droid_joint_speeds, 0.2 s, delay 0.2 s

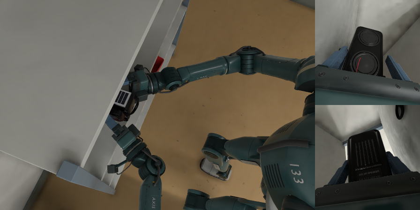R joints 34 24 -46 90 -135 2 97, 609 -12 987, 74 67 10, -6 22 -97, 88. L joints 80 37 -109 105 -34 -51 -146, 592 53 999, 90 -43 -1, 5 8 100, 97. Torso joints 395. Camera 427 239 1805, 4 -33 -94, -93 -37 9

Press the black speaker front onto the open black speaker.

[0.00, 0.00, 0.00, 0.00, 0.00, 0.00, 0.00, 0.29, -0.01, 0.00, 0.00, -0.01, -0.02, 0.00, 0.01, 0.12, 0.000]
